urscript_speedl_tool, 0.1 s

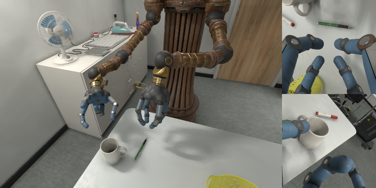R -211 496 461, 21 37 -90, -97 22 -14, 105, tips 0 -62 179, 140 0 160, 0 62 179, 26 0 114. L 20 507 454, -23 87 -44, -34 35 87, 36, tips 0 28 179, 28 0 179, 0 -28 179, -28 0 179. Camera 647, -2 60 80, 100 4 0

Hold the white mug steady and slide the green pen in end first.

speedl(in_tool([-0.078, 0.022, 0.037, 0.00, 0.00, 0.00]), a=5) # right
rq_move(119) # right
set_thumb([0.000, 0.000, 0.000]) # right
set_index([0.000, 0.000, 0.000]) # right
set_middle([0.000, 0.000, 0.000]) # right
set_ring([0.000, 0.000, 0.000]) # right
speedl(in_tool([-0.022, 0.034, 0.073, 0.00, 0.00, 0.00]), a=5) # left
rq_move(208) # left
set_thumb([0.000, 0.000, 0.000]) # left
set_index([0.000, 0.000, 0.000]) # left
set_middle([0.000, 0.000, 0.000]) # left
set_ring([0.000, 0.000, 0.000]) # left
